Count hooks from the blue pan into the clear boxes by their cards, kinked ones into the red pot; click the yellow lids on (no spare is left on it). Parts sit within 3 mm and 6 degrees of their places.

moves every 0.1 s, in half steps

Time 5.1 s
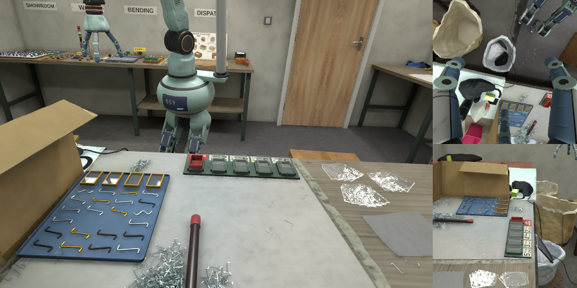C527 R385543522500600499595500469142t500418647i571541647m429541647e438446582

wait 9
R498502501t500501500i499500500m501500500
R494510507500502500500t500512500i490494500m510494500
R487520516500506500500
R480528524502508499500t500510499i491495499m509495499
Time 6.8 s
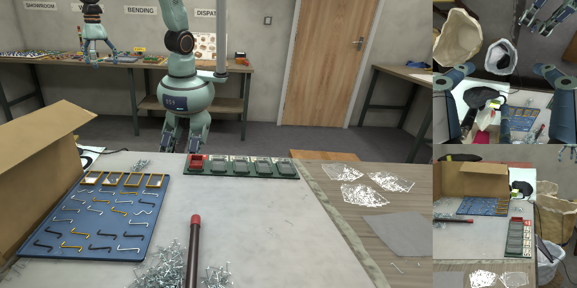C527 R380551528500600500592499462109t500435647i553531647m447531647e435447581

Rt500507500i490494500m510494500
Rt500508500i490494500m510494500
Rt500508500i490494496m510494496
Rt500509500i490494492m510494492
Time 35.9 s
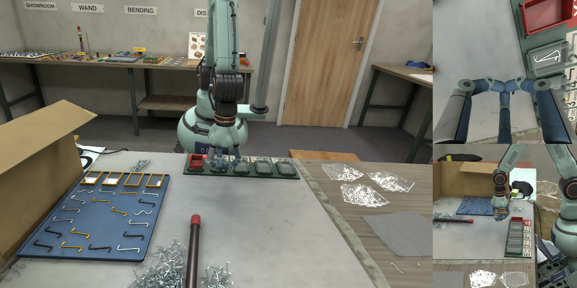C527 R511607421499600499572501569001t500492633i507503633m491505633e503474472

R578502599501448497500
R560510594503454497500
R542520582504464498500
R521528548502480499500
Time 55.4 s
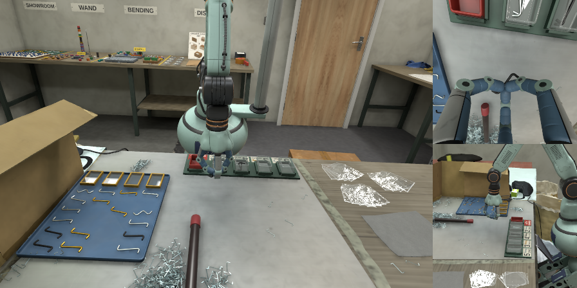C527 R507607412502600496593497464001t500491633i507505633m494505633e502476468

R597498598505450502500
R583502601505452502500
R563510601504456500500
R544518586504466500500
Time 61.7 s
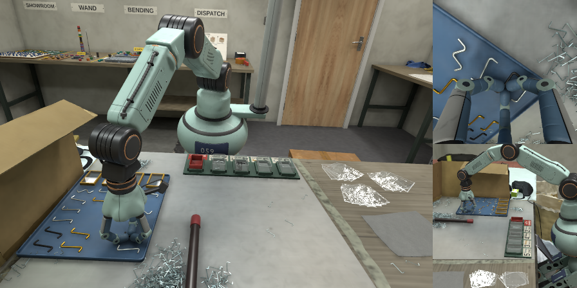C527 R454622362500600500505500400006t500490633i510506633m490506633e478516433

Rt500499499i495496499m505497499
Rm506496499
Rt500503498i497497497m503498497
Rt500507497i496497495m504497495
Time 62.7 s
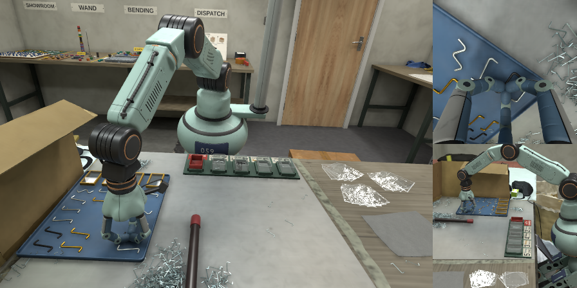C527 R454622362500600500505500400001t500492633i507506633m493506633e478516433

R502478504500496500500
R512460512500486500500
R529444527500472500500
R554448549500460500500
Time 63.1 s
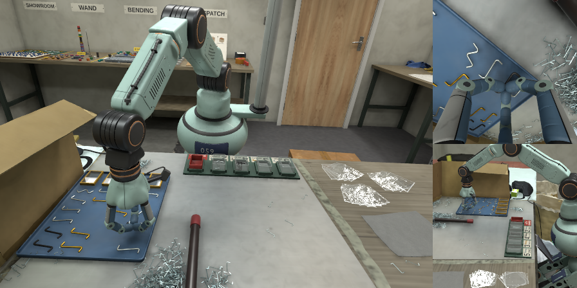C527 R457614365500600499517499401001t500492633i507506634m493506633e480508437

R582468574502450499500
R599484588502446499500
R601490592502446499500
R601492592502446499500
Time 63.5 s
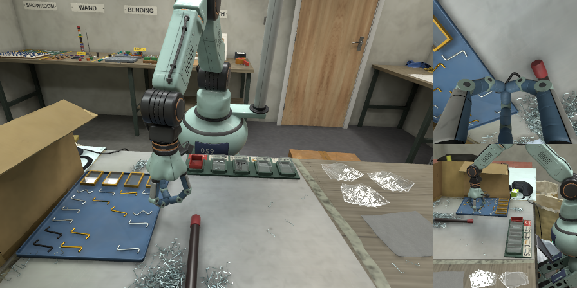C527 R474609380500600499549499413001t500492633i507506634m493506633e490491449

R602494591502446499500
R602494591502446499500
R602492591502446499500
R601492592502446499500
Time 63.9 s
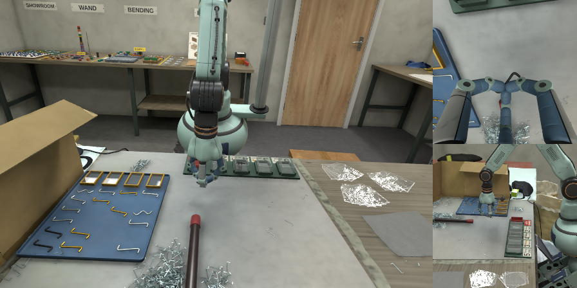C527 R499608403499600499583500444001t500492633i507506634m493506633e500480461

R601494594502446499500
R594496597502446499500
R587498606502444499500
R571506604501450497500
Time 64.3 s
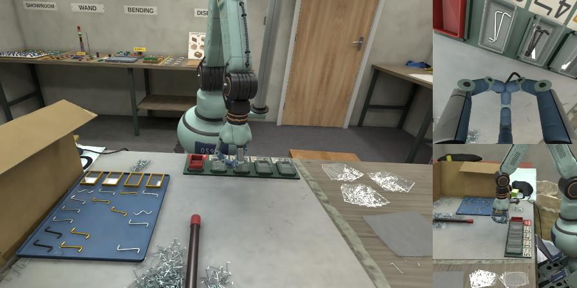C527 R519607425499600499598501482001t500492633i507506634m493506633e506473474

R552514595501456497500
R533524571502468499500
R515532535502486499500
R507528510502496499500
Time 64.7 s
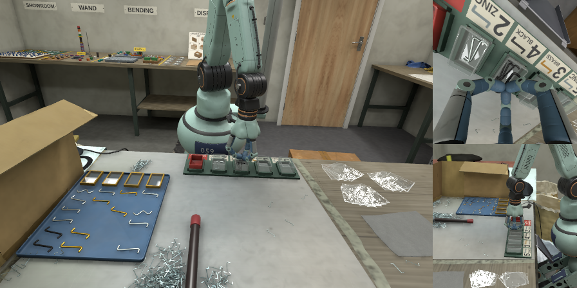C527 R527611440500600499600501506001t500492633i507506634m493506633e508472477

R503514501
hold
hold
hold
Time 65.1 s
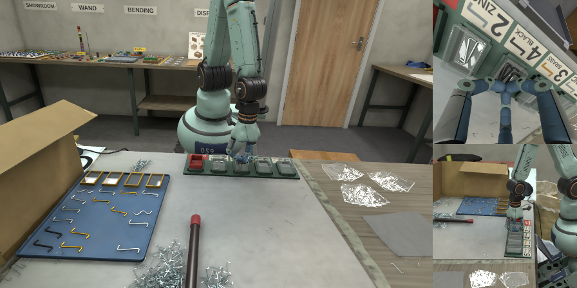C527 R527613441500600500600500506001t500492633i507506634m493506633e509473475

hold
Rt500505496i494495494m505495494
Rt500500498i500498497m500498497
Rt500494500i506501499m494501499
Rt500492500i508503500m492502500
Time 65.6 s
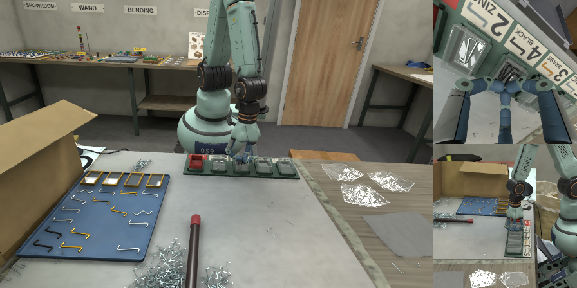C527 R527613441500600500600500506006t500489632i509506632m491506632e509473475

Rt500492501i508503501m492503501
Rt500496500i504502500m496502500
Rm499501500
hold
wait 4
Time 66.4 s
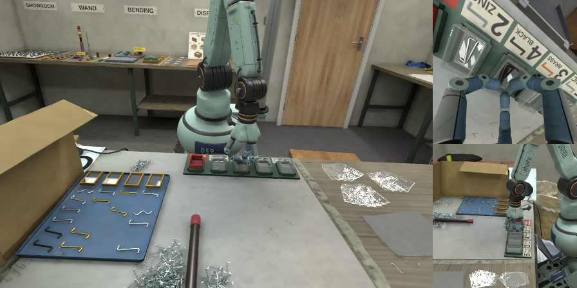C527 R527613441500600500600500506018t500483632i514508632m485509633e509473475

R500490500
R498474501
R483466490500504500500
R456470469500512500500
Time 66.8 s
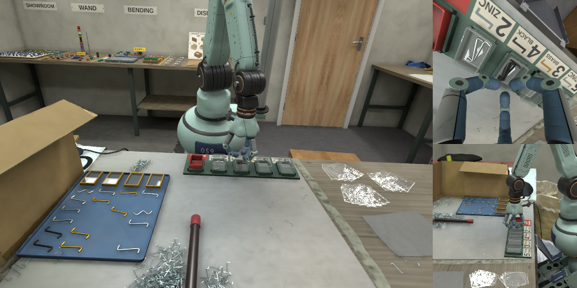C527 R525608439500600499600500504018t500483632i515508632m485509633e507471479

R428480450502520499500
R410492438502524499500
R399500432500526500500
R396504430499528503500
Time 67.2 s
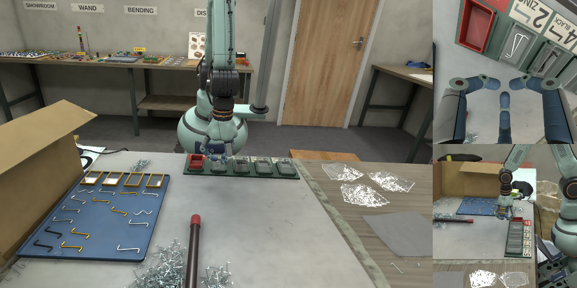C527 R505606425501600500599499485018t500483632i515508632m485509633e502472476

R396504430499528503500
R396504430499528503500
R398504431499528503500
R396504430501528502500
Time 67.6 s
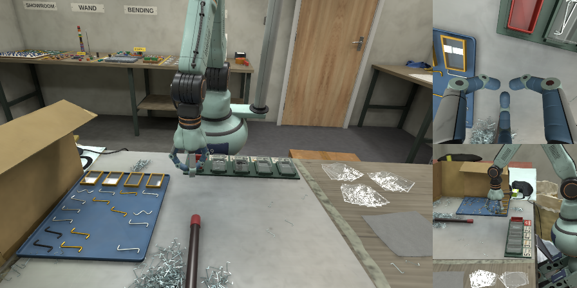C527 R482607410501600500594499465018t500483632i515508632m485509633e495477466

R396504430501528502500
R398504431498528501500
R397506429498528501500
R399510432499528503500
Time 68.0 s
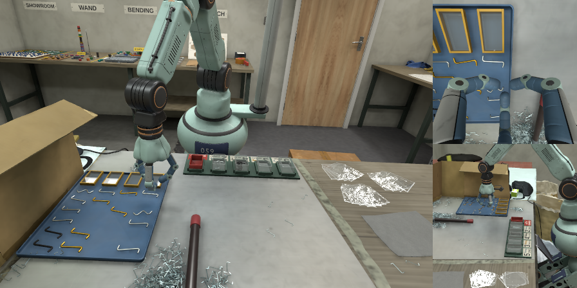C527 R460607394501600500584499446018t500483632i515508632m485509633e485486456

R406516438499526503500
R420520445499522503500
R439520459498516501500
R459516472498512501500
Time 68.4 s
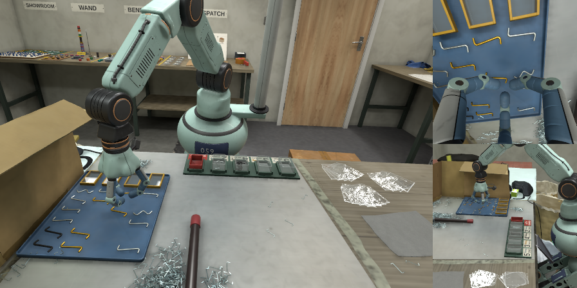C527 R445611384501600500576500435018t500483632i515508632m485509633e476497447

R478510484
R493504494
hold
hold
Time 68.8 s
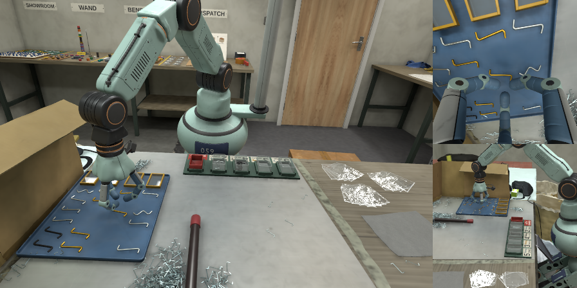C527 R442612382500600500574500433018t500483632i515508632m485509633e474499445

hold
hold
R500522504500502500500
R501542506
R501548506
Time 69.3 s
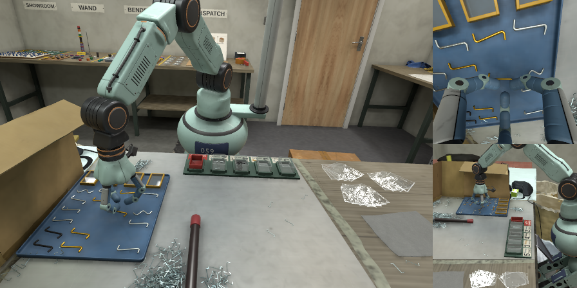C527 R442617383500600500573500432018t500483632i515508632m485509633e474501444

R500540504
R499522503
hold
hold
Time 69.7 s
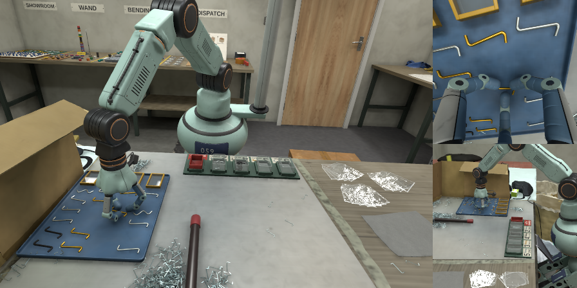C527 R442622383500600500573500432018t500483632i515508632m485509633e473504443

hold
Rt500505500i496498500m504497500
hold
Rt500505500i496498500m504497500
Rt500504500i496498500m505498500
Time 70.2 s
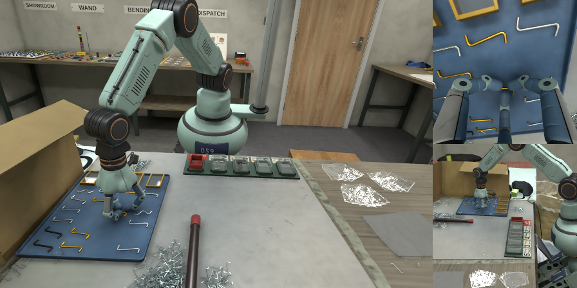C527 R442622383500600500573500432009t500488632i511507632m489506633e473504443

Rt500504500i496498500m505498500
Rt500504500i496497500m505498500
Rt500505500i496497500m500500499
Rt500506499i495497499m500500499
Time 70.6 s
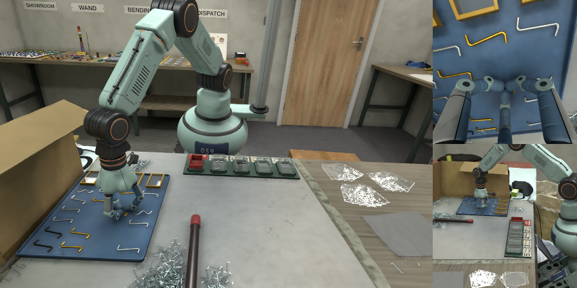C527 R442622383500600500573500432003t500491634i509504634m492505633e473504443

R500502500t500502498i497499498m503498498
Rt500502497i496498496m506496496
Rt500502497i495498496m507495496
hold
